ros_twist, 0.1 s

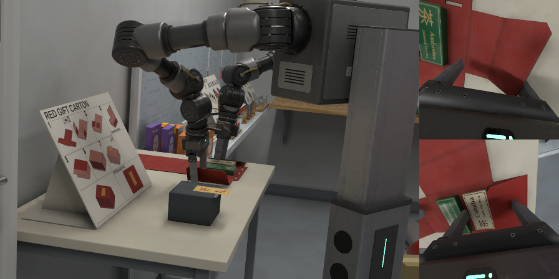R 507 7 32, -5 19 -98, 61 -77 -19, 96. L 373 207 29, 6 -18 -98, -61 78 -18, 107. Base. Camera -1064 1398 506, 75 -64 -20, -64 -77 7

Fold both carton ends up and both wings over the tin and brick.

right_twist: {linear: {x: -0.004, y: 0.008, z: -0.003}, angular: {x: 0.00, y: 0.00, z: 0.00}}
right_gripper: {position: 0.095}
left_twist: {linear: {x: 0.000, y: 0.000, z: 0.000}, angular: {x: 0.00, y: 0.00, z: 0.00}}
left_gripper: {position: 0.106}
cmd_vel: {linear: {x: 0.000, y: 0.000}, angular: {z: 0.00}}
